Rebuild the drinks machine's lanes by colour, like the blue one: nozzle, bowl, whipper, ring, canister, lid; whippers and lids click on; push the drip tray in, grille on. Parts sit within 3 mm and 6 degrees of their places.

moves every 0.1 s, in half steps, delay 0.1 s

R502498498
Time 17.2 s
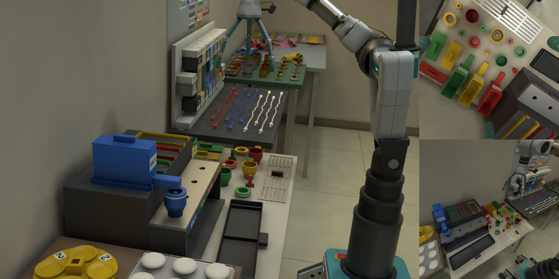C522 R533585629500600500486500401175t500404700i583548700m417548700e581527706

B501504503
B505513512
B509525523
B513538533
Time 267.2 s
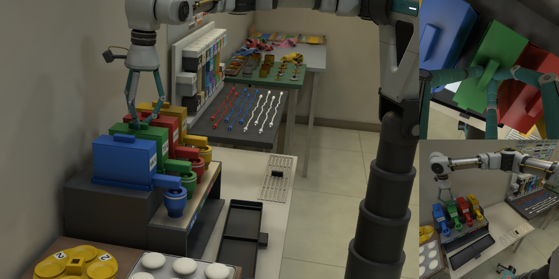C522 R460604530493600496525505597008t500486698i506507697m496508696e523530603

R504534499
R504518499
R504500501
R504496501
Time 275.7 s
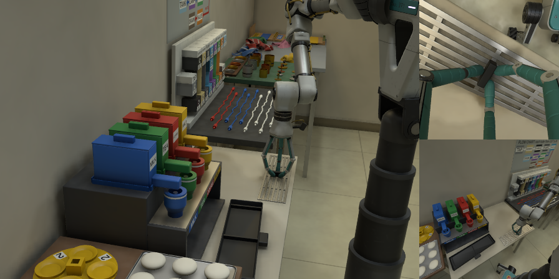C522 R566680624500600500477500403014t500485699i511507698m489507698e585546688

Rt500512496i492492497m507493497
Rt500513496i495492497m504493498
Ri496492498m504492499
Rt500512496i496491497
hold
Ri496490497m503491497
R502494498
R502474498
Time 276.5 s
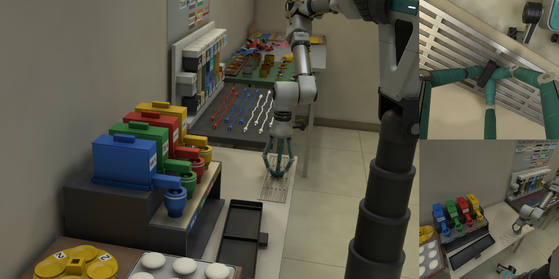C522 R566680624500600500477500403007t500486698i506506697m494506697e585546688

R498450490t500512496i496490497m502491498
R488438460502498500500
R475438423
R462452389i498490497m501491498
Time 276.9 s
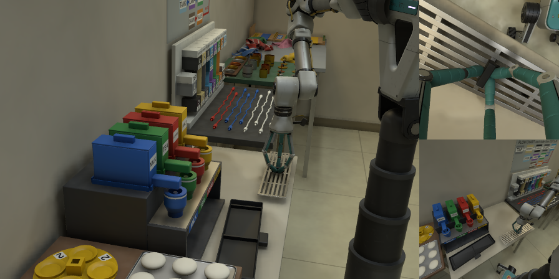C522 R565673621500600500477500403007t500485698i506505697m494505697e585545688

R455468374504498499500
R454482366e390556424
R453488364504496499500t500512496i491494496m508495496
R453492364
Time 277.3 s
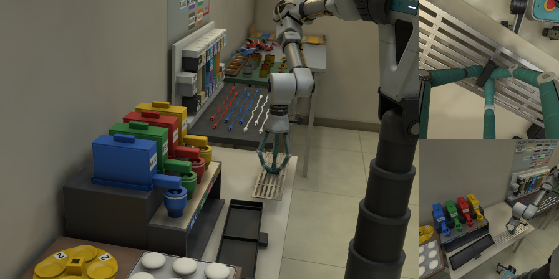C522 R558669604500600501478501402008t500484699i506504697m493504697e572552680

R452492365
R453492364502498500500
R453492364e413530384
R453494364502498500500
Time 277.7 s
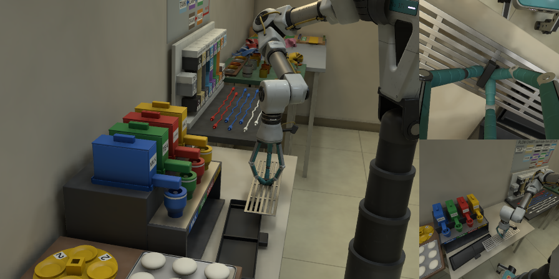C522 R550668582501600503479503402007t500485698i505505697m495506696e554561663

R453494364502498502500
R454494366502496502500
R453492364
R453492364502498500500
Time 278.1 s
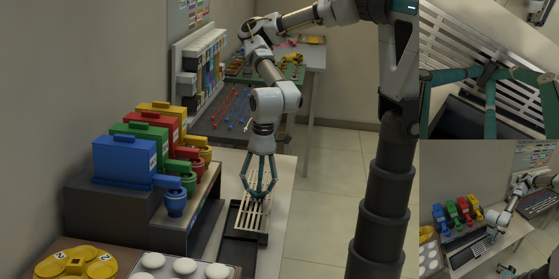C522 R541668559501600505481505402007t500485698i505506697m495506696e541565642

R452494365502498500500e459508369
R454498368502498500500e467506370
R458502376502498502500e478508376
R466510399502498502500e489510398
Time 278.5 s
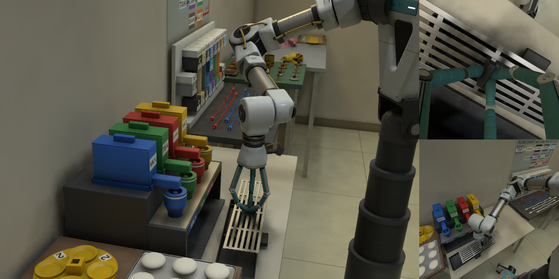C522 R533667537501600506482506402007t500485698i505506697m495506696e534568620

R475516425e497510423
R486514458
R496506480
hold
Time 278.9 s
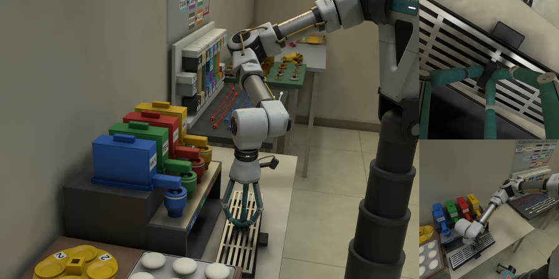C522 R528670523501600508483508402007t500485698i505506697m495506697e532569605

hold
hold
R502498502498498498500
R501500504491498496500
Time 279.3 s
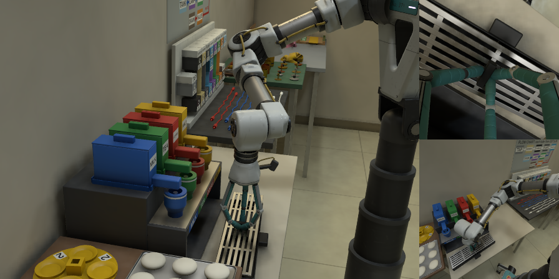C522 R528670523501600507483507402007t500485698i505506697m495506696e532569605

R501502506489498494500
R501506504
R502508502
R502510498
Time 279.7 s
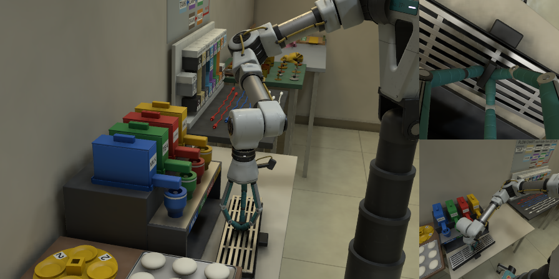C522 R528671523503600502484503401007t500485698i505506697m495506696e533570608

R502510498
R502510500
R502508500
R502508500
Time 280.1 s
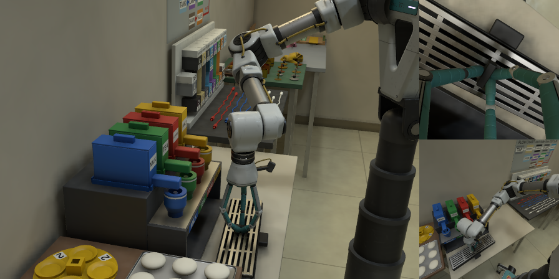C522 R528673523504600502484502401007t500485698i505506697m495506696e533571608

R504508497
R504510497
R504510497
R502510500
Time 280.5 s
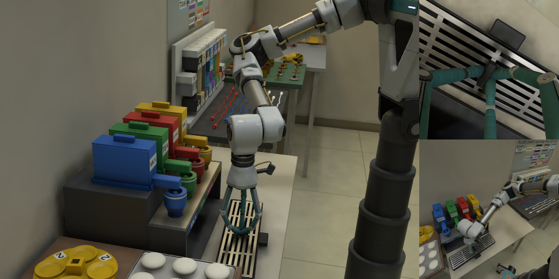C522 R528675523504600502484502401007t500485698i505506697m495506696e534572608

R502508500
hold
hold
hold
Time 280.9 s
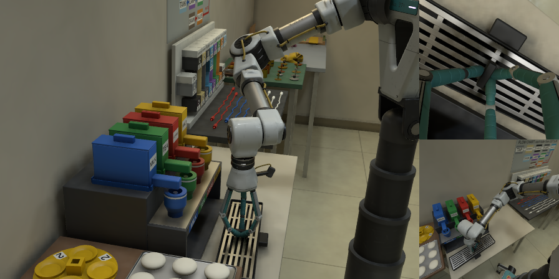C522 R528677523504600502484502401007t500485698i505506697m495506696e534573608

Rt500506499i496496499m503497499
Rt500499500i500500501m500500501
Ri501500500m499500500
Rt500499500i502501500m499501500
Rt500498499i502501499m498501499
Rt500497500i503501500m497501500
Rt500494500i509503501m492503501
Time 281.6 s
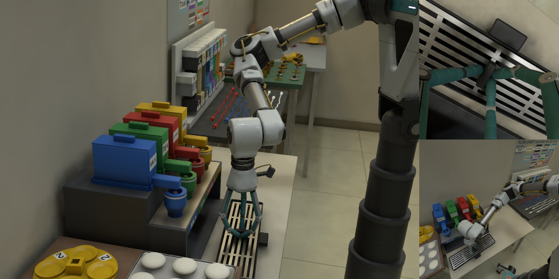C522 R528677523504600502484502401012t500482698i507507697m493507696e534573608

Rt500496501i510503502m491503502
Rt500498501i508503502m492503502
Ri505502502m495502502
R502490500500494500500m495502502
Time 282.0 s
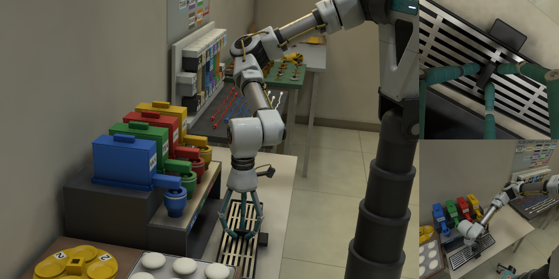C522 R528677523504600502484502401027t500478699i517510699m485510698e534573608

R502474500500484502500
R502462500500466502500i501500500m497501501
R502456500498446502500m499500500
R504462497498442502500m500499500
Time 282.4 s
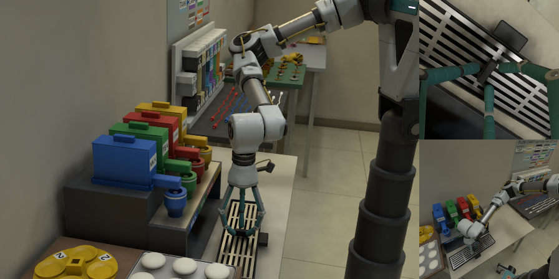C522 R528673524503600502496502400032t500478699i519511700m480512700e533571608

hold
R504488497m501500500
R502496500500494500500
hold
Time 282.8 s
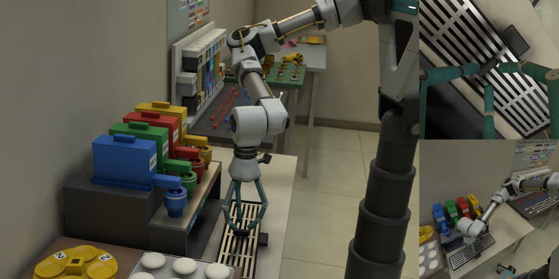C522 R528669523501600502517502402031t500478699i519511700m481511700e532567608

R502498500
R502496500500496500500t500497500i502501500m498501500
R504484499500472502500t500492500i507504500m493504500e489478498
R506472499501446504500t500487500i512507500m488507500
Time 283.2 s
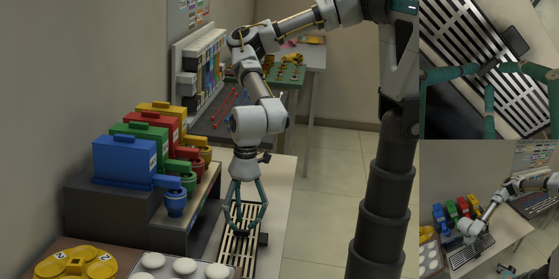C522 R528669523501600502519501402034t500476699i520512700m480512700e532567609

R508462498501426504500t500484500i515508500m485508500
R512462498501418504500t500483500i515509500m485509500
R518474499501416504500t500483500i515509500m485509500
R525490501501416504500t500483500i515509500m485509500
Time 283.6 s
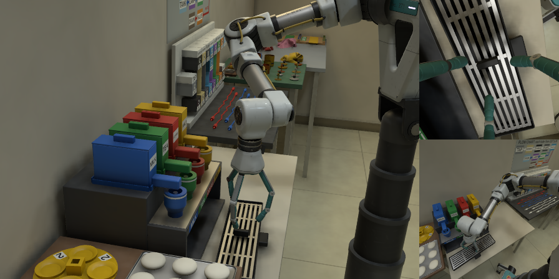C522 R529664523498600502557502418075t500455699i538522700m462522700e529561608

R527510501503416504500t500483500i515509499m485509499
R524524499503416504500t500483500i515509499m485508499e495486483
R516532499505416505500t500483500i515509500m485508500e494486481
R512534500505420505500t500484500i515509500m485509500e496490478
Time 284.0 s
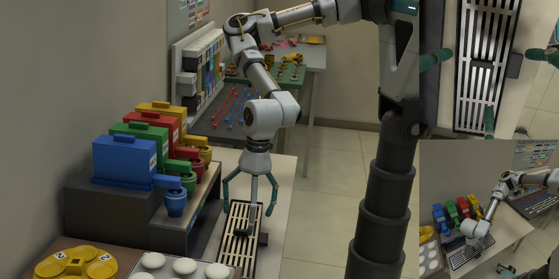C522 R532666524495600501589505454120t500433700i557533699m443533699e528557607

R506526499503442504500t500486500i513507500m487508500e497494486
hold
hold
Rm499500500
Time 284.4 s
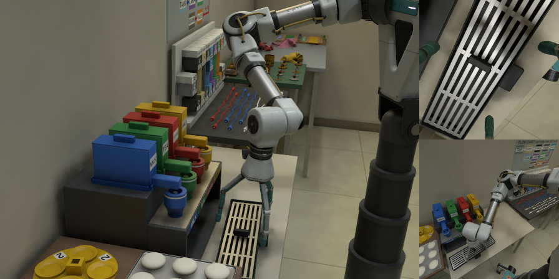C522 R533670524493600501598507483154t500416700i572542700m428542700e527556604

hold
hold
R504512501
R504526501
R504540501
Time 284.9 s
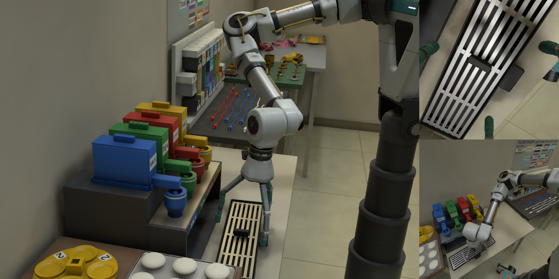C522 R533671524493600501598507483155t500416700i573542699m427542700e527556604

R502544500
R502542500
R502534500
R502520500
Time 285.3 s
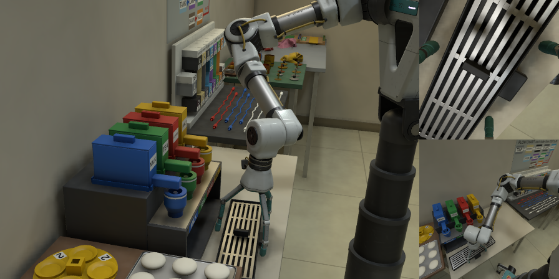C522 R533678524493600501598507483155t500416700i573542699m427542700e529561603

hold
hold
hold
R502498498t500503500i498499500m502499500
Rt500508500i493496500m507496500
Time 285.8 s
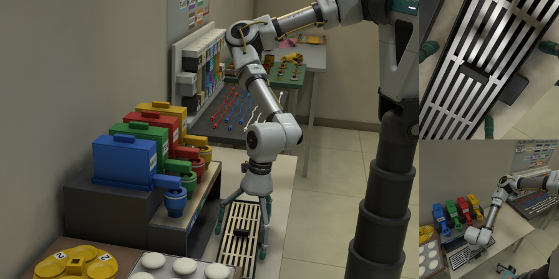C522 R533680524493600501598507483154t500416700i572542700m428542700e529563602

Rt500512500i490494500m510494500
Rt500512500i490494500m510494500
Rt500499500i490494500m510494500
Ri499500500m510494500
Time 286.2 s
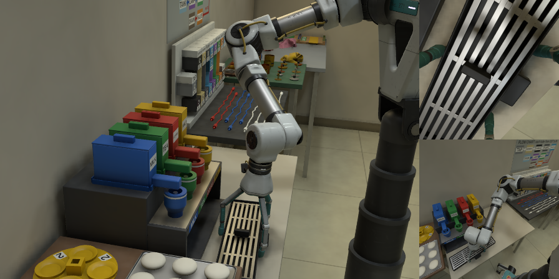C522 R533680524493600501598507483133t500426699i562536699m437537699e529563602

Ri501500500m510493500
Rt500516501i486492501m512492501
Rt500530501i469481499m526484500
Rt500539500i458475496m538477497
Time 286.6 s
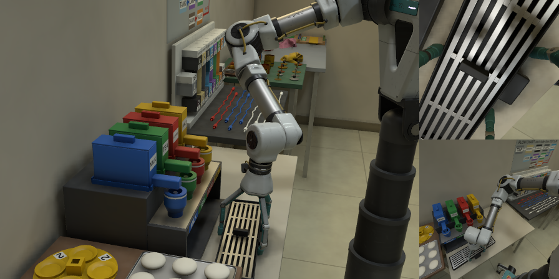C522 R533680524493600501598507483123t500425699i555534700m446534699e529563602

Rt500538499i468475496m535474496
Rt500539499i478475497m524473496
Rt500536500i485473497m515472497
Rt500534500i488473497m512472497
Rt500532500i490474498m509473498
Ri492475499m508473498
Rt500533501i493476499m507474498
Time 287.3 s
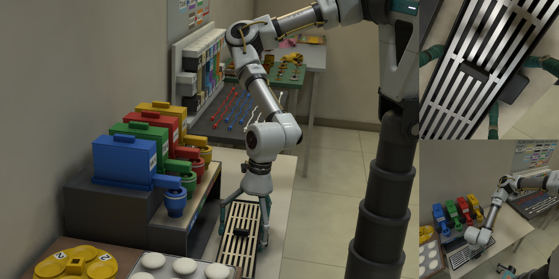C522 R533680524494600501598506484107t500425698i542532700m459532700e529562602

R498492498501502504500t500533501i495476498m506474498
R494480499502504510500
R482476499503508516500t500535501i495475498m506473498
R466480503504512522500
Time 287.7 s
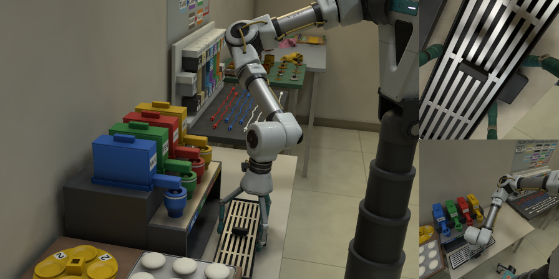C522 R532679524491600502598509482107t500424698i543531700m458531700e529562602

R458488504504512522500i496474498m505472498
R456496506
R467498506t500536501i498473498m504472498
R480500504
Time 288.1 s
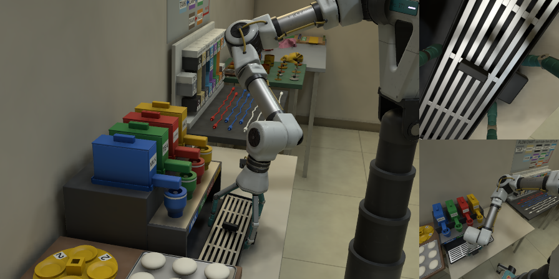C522 R524678525481598504595519477107t500423698i543530700m458530701e529562602

R492498502
hold
hold
R502498500
R504502497
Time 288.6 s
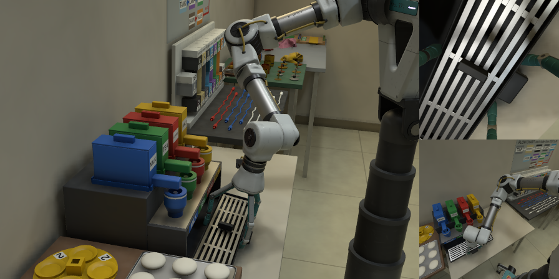C522 R523678526481598504595519477107t500423698i543530700m458530701e529562602

R504504497
R504504497500498500500
Ri498475498m503473497
hold
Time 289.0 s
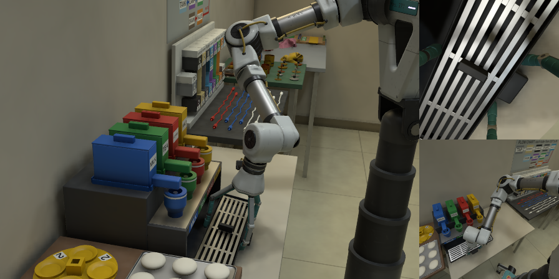C522 R523679525481598504595519477107t500423698i543529700m458530701e529562601

hold
R502498500500500500500t499528502i495487499m507486499
Rt500509501i500494500m501493500
Rt500499500i501500500m499500500
Rt500498500m498499500
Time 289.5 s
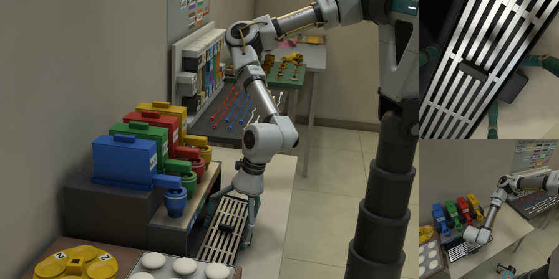C522 R523679525482598504596519477109t500423698i544531700m459532700e529562602

Rt500499500i502500500m497500500
Rt500499500i503500500m497500500
Rt500496500i508503500m492502500
Rt500491501i521508499m479507499
Rt500490501i524509499m475509499
Rt500496501i516506499m483506499
